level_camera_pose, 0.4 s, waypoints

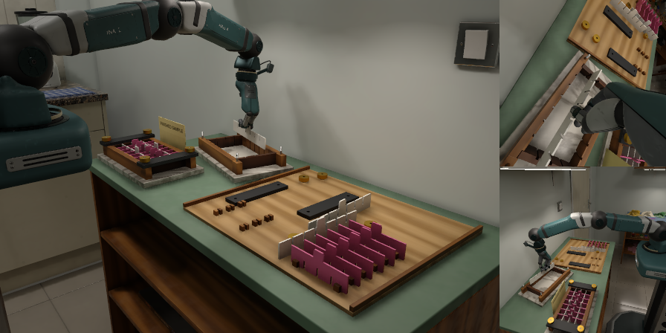R -22 321 1308, -29 85 45, 21 51 -83, 0, tips 35 59 115, 19 44 118, 5 40 110. Base. Camera 1254, 0 33 94, 100 1 0
R494580577471585545521551417000t500500500i500500500m500500500 B500500500

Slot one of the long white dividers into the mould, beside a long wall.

R495583577472585545521551417000t495505498i500497498
